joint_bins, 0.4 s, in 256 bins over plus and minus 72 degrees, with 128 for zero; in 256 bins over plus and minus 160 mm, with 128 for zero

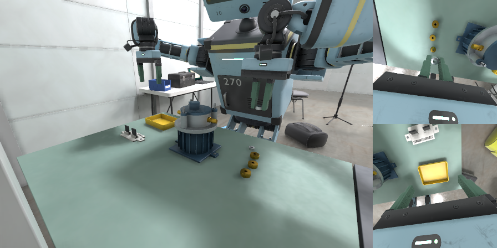R joints 141 62 -96 118 -74 97 -124, 428 -296 222, 0 0 -100, 0 -100 0, 110. L joints 128 47 -86 119 101 -96 73, 433 190 189, 1 -1 -100, 0 -100 1, 19. Torso joints 384. Base. Camera 915 335 311, -71 -61 -36, -65 76 -1

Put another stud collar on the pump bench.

128 128 128 128 128 128 128 255 113 144 121 138 111 138 121 30 128 128 128 128
